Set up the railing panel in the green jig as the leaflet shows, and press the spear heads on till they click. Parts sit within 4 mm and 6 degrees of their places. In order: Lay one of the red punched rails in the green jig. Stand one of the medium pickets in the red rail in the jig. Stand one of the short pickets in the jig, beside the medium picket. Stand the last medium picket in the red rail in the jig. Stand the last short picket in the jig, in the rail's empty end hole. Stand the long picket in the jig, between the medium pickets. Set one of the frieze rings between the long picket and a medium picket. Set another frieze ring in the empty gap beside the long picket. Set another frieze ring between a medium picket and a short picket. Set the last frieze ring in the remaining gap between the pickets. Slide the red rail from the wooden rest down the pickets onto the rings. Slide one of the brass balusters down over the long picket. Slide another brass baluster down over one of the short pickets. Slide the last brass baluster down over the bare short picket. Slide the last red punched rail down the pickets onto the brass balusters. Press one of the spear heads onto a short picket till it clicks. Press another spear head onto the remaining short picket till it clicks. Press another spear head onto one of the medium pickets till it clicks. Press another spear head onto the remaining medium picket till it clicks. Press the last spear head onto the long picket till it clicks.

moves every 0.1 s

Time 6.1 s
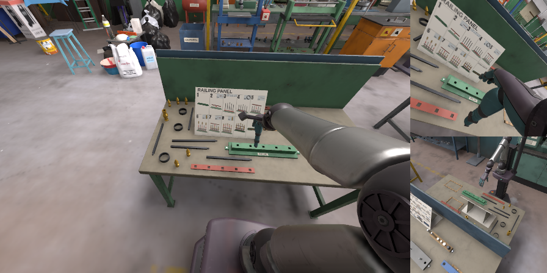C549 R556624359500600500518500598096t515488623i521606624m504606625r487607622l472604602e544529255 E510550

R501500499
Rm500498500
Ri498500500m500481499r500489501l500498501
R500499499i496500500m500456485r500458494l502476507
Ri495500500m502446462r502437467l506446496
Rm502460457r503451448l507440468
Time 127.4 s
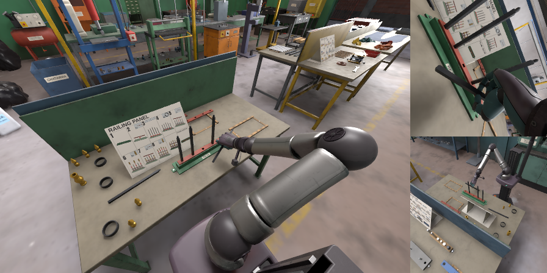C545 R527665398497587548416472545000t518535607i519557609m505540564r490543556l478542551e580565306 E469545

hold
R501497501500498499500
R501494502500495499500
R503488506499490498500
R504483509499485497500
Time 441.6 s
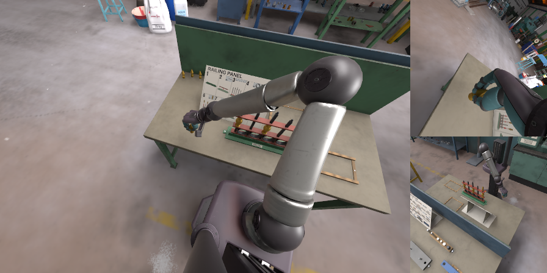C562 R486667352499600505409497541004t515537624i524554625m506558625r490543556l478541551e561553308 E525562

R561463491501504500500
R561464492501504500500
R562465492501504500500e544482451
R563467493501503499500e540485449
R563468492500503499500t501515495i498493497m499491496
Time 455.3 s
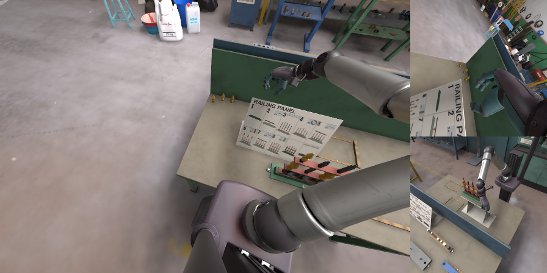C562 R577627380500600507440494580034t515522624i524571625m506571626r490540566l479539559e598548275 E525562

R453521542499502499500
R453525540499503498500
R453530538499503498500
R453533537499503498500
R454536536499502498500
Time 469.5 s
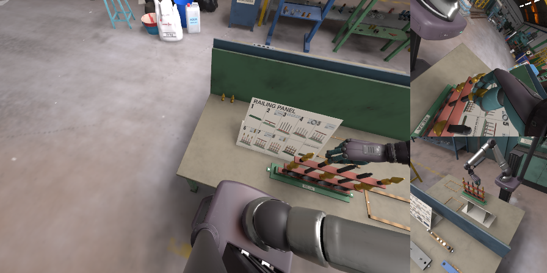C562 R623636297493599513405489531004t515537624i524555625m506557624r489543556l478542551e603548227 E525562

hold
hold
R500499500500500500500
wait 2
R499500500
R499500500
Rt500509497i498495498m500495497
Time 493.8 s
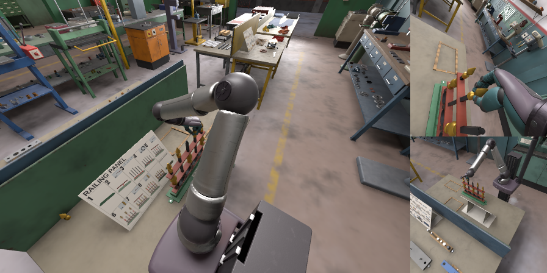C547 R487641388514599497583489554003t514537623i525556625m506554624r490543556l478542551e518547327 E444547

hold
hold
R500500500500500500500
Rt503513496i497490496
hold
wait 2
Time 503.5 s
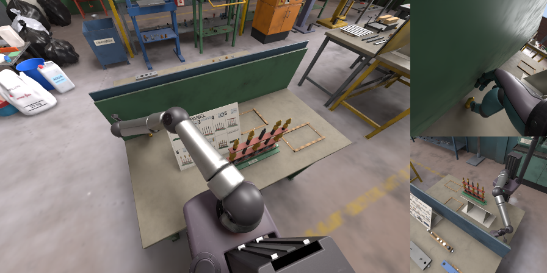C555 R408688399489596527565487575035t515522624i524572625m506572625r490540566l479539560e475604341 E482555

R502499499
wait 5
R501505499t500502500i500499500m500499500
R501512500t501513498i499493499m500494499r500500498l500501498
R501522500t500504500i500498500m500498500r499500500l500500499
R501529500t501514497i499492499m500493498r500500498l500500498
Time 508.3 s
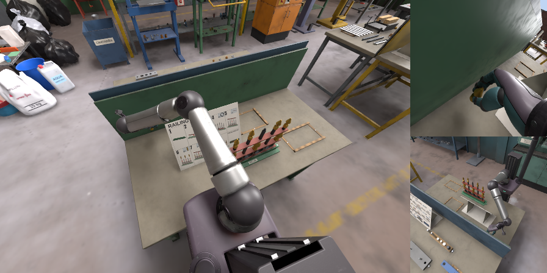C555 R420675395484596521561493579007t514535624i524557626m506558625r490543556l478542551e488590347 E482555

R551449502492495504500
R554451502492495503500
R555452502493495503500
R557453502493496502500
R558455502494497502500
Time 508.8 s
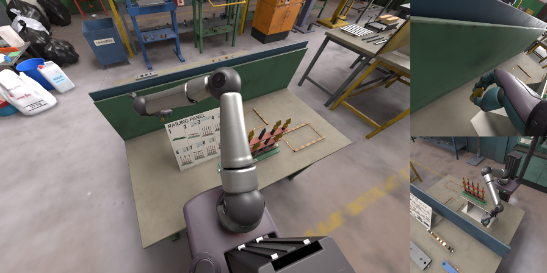C555 R442655395479597510556504583007t514535624i524557626m506558625r490543556l478542551e516570347 E482555

R559457501494498501500e560468482
R560459500495498500500e558471478
R561461499496498499500
R562462498497498498500
R562464497497499497500
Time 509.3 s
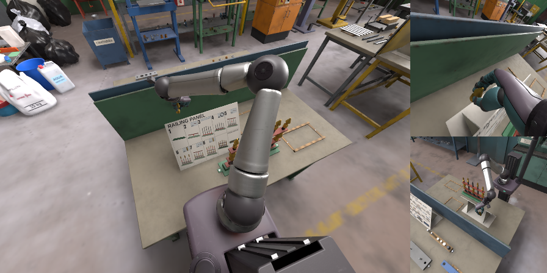C555 R465640395479598504554508584007t514535624i524557626m506558625r490543556l478542551e540556336 E482555

R563465496498499496500
R563468495498500495500
R564470495499500494500
R565472494500500493500e531482459
R566474494500500492500
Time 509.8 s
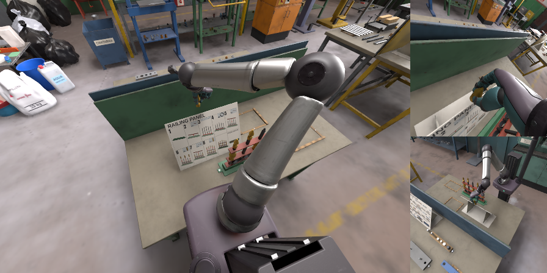C555 R495625393487599502554506584007t514535624i524557626m506558625r490543556l478542551e556546319 E482555

R567477493501500491500
R567480492501501490500
R566484491501501488500
R566489490500502487500
R562494491500503487500i498491497m500492497
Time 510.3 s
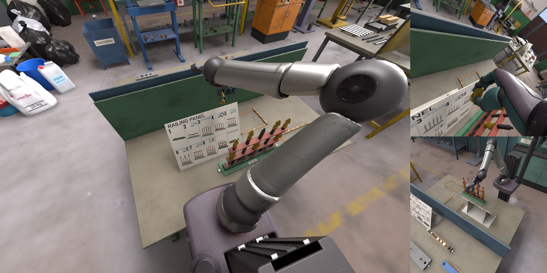C555 R524618390503600503555496583007t514535624i524557626m506558625r490543556l478542551e563540301 E482555

R554497492500503489500
R542499493500503491500
R529501495499502493500
R517501497499502495500
hold
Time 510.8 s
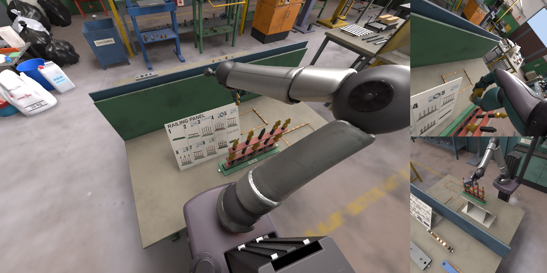C555 R539619388514599502557490581007t514535624i524557626m506558626r490543556l478542551e564538294 E482555

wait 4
R500500498
hold
hold
hold
B499500500
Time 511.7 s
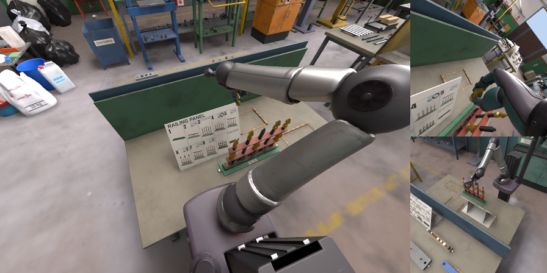C555 R540619388515599502557490581007t514535624i524557626m506558626r490543556l478542551e564538294 E482555

B493496500
B481490500
B467483500
R503498496 B456477500
B449474500
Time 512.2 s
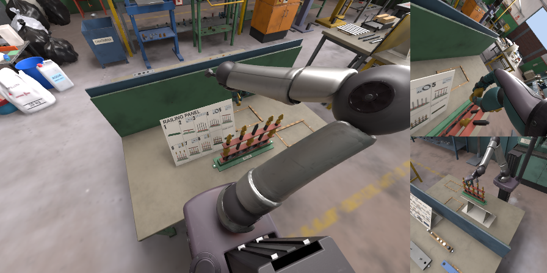C555 R540619387515599502558490581007t514535624i524557626m506558626r490543556l478542551e564538292 E482555

B447473500
B449474500
B456477501
B466483501
B479489500
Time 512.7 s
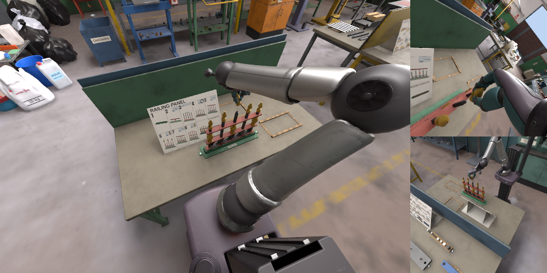C554 R539619388514599502557490581007t514535624i524557626m506558626r490543556l478542551e563538295 E482555

hold
Rt504519493
hold
hold
hold
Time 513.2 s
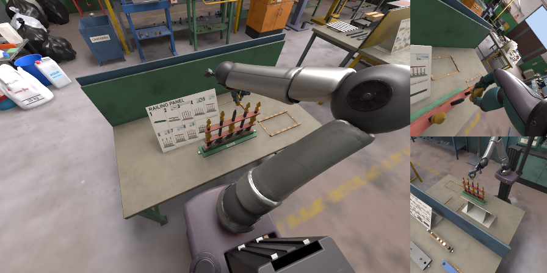C555 R539619388515599502557490581007t515535624i524557626m506558626r490543556l478542551e564538293 E482555

hold
hold
hold
R500501499
R500504499
R500509498
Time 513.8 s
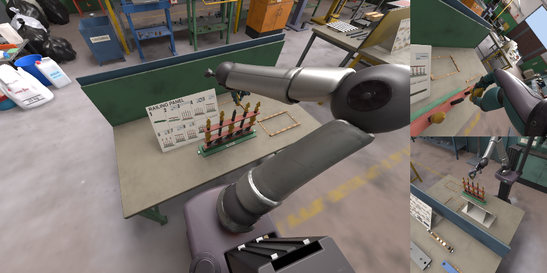C555 R539619388515599502558490581007t515535624i523557626m506558626r490543556l478542551e564538294 E482555

R500513499
R500515499
R500515499
R501513499
R500509499
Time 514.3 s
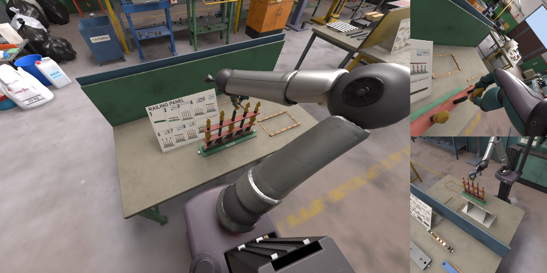C555 R539626388515599502557490581007t515535624i523557626m506558626r490543556l478542551e565540297 E482555

hold
hold
hold
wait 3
R501499499501500501500
R501499498502500503500
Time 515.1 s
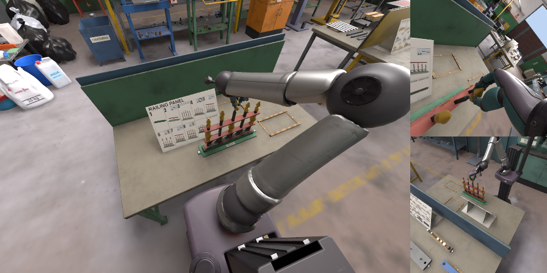C555 R539627388514599502558490581007t515535624i523557626m506558626r490543556l478542551e565540298 E482555

R501498498504500506500
R502498497506500508500
R502498498508500510500
R502498498509500511500
R502498498509500511500
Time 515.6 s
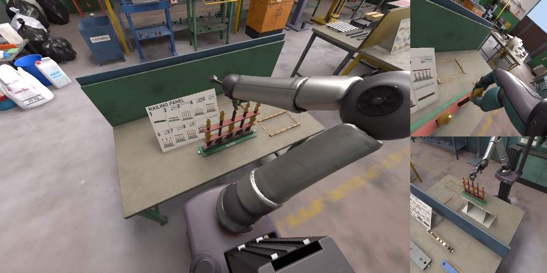C555 R539627388501599512559490580007t515535624i523557626m506558626r490543556l478542551e567539292 E482555

R502498497509500511500
R502499498507500508500
R501499498505500506500
Rt502520493m499493497
hold
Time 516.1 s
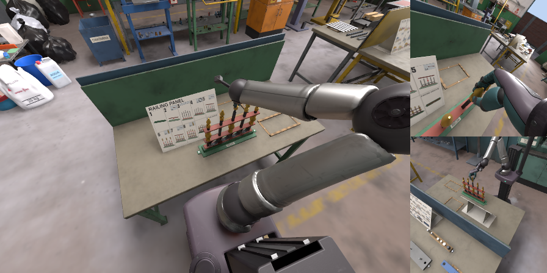C555 R540626388492598520560489579007t514535624i523557626m506558626r490543556l478542551e570539286 E482555

hold
hold
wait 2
R500500499500500501500
R501502500501500501500
R501504500
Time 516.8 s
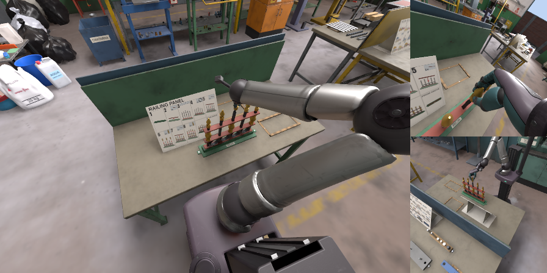C555 R540627388491597520560489579007t514536624i523557626m506558626r490543556l478542551e570540286 E482555

R500506500501500501500
R500506500501500501500
R500507499501500501500
R500507499
R500507499
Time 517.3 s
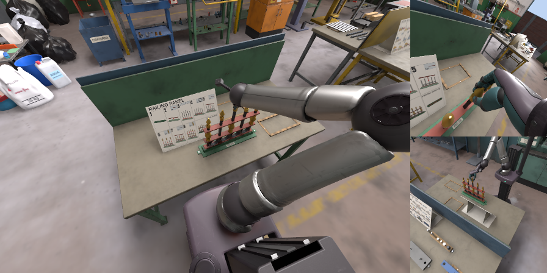C555 R540630388490597522560489579007t513536624i523557626m506558626r490543556l478542551e571540287 E482555

R500508499
R500508498
R500509498
R500509498
R500508499
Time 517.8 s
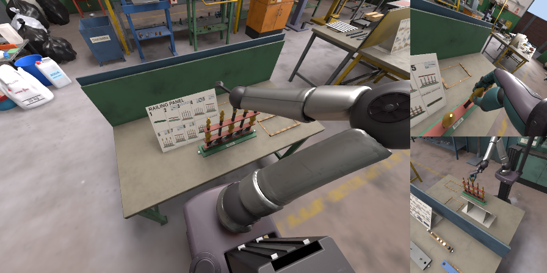C555 R540632388490597522560488579007t514536624i523557626m506558625r490543556l478542551e571541289 E482555

R499507499
Rt504519493m500494498
hold
hold
R500500500500500500500
hold
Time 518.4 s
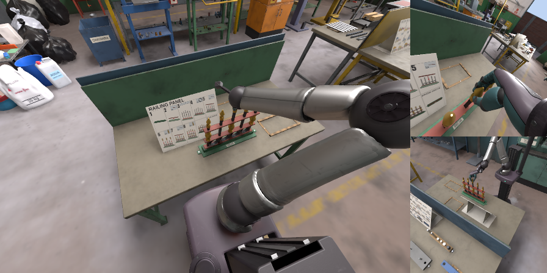C555 R539632388490597522560488579007t514536624i524557626m506558625r490543556l478542551e571541289 E482555

hold
hold
hold
R500499499
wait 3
R500500500t503516495i499492497m500495498
Rt501506498i500497499m500498499
Rt500499500i500501500m500501500
Rt500497500i499503500m500503500
Rt500495500i500505500m500506500
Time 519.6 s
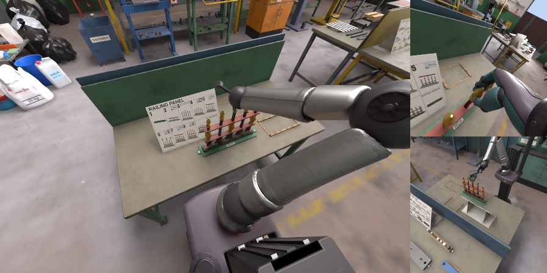C555 R539632388490597522560488579012t514533624i524560626m506560625r490543556l478542551e571541289 E482555

Rt501486500i501515499m500512500r500498503l500500502
Rt501486500i500512500r500498506l501498505
Rt501493500i499507500r500499505l500499503
Rr500500503l501498505
Rr500500502
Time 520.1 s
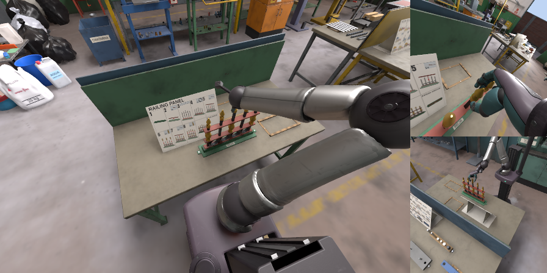C555 R539632388490597522560488579035t515521624i523572626m506571625r490541562l478540557e571541289 E482555

Rt500501500r500500502
Rr500500502l500500502
Rr500500502
Rr500500502
Rr500500502
hold
Rt500498500i500502500m500503500
R500500498
hold
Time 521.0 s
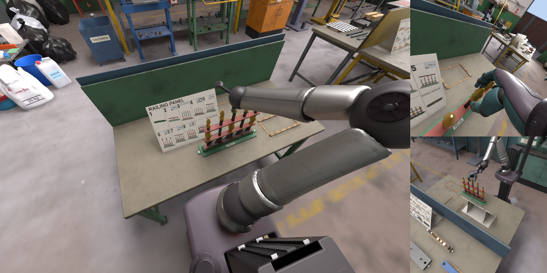C555 R539632388490597522560488579038t515521624i523573626m506573625r490541566l478539560e571541289 E482555

R500493498
R499483499
R497472502501499500500
R493465505503498499500
R486462510508495498500
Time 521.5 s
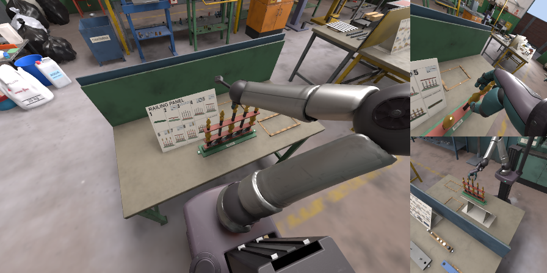C555 R539626388490597523560488579039t515520624i523574626m506574625r490541566l478539560e569539284 E482555

R479461514512492497500
R471463518519488495500e488494494
R466466520524485494500e491496499
R462470517528482493500e501501505
R461473513530480493500e518511514
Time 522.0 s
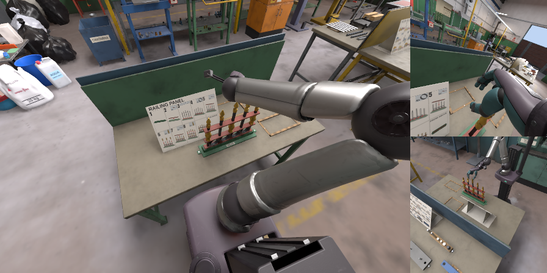C555 R529610396491589544546465581039t515520624i523574626m506574625r490541566l478539560e565536282 E482555

R462475507532480492500e534522522
R465477502534480492500
R468479497535480492500
R472482492535481491500
R476485488535482489500
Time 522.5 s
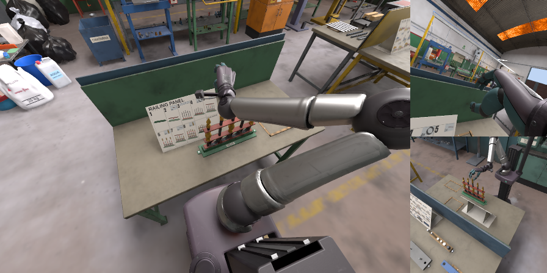C555 R512598400483558579514422561039t515520624i523574626m506574625r490541566l478539560e580548293 E482555

R479488484535483488500
R483492480535485487500
R488496477534486485500e524537523
R493502474534487483500e521532516
R499507472533488481500e517526508
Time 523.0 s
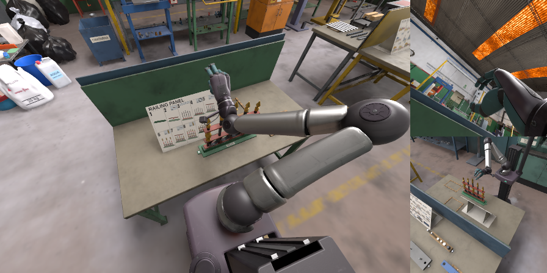C555 R505593394473523593488403520039t515520624i523574626m506574625r490541566l478539560e591562303 E482555

R505515469531490478500e513517500
R511521468529492475500e511509492
R517529466526493472500
R522536466523494470500
R527543467519495468500
